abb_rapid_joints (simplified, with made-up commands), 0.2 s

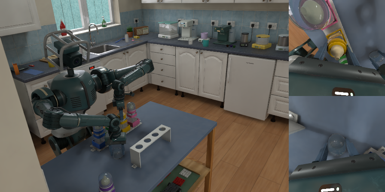R joints 101 20 -115 98 -82 68 122, 441 -55 21, 1 0 -100, -74 -67 -1, 53. L joints 109 46 -100 138 102 -83 -39, 285 141 118, -2 0 -100, 78 -63 -1, 57. Torso joints 373. Base. Camera 1288 -745 867, -61 67 -42, 76 65 -6
T_ROB_R: MoveAbsJ [101.2,20.2,-114.6,98.0,-82.4,68.2,122.3], v10, fine, tool0;
T_ROB_R: g_MoveTo 53.4;
T_ROB_L: MoveAbsJ [109.0,46.0,-100.2,137.7,102.5,-82.9,-39.3], v10, fine, tool0;
T_ROB_L: g_MoveTo 57.4;
Set_torso [372.7];
Set_base [0.0,0.0,0.0];

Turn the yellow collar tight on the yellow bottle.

T_ROB_R: MoveAbsJ [101.1,20.1,-114.6,98.0,-82.4,68.2,122.3], v10, fine, tool0;
T_ROB_R: g_MoveTo 50.7;
T_ROB_L: MoveAbsJ [107.6,46.2,-99.1,137.5,101.9,-83.6,-64.4], v30, fine, tool0;
T_ROB_L: g_MoveTo 53.9;
